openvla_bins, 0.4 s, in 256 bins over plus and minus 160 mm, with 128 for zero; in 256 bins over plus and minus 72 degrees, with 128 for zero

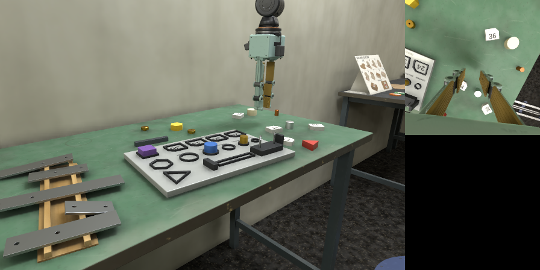R 229 -123 1067, -1 96 29, 65 -22 73, 48. Base. Camera 1153, 0 -95 -31

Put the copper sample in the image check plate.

177 104 201 128 128 128 70 128 128 128
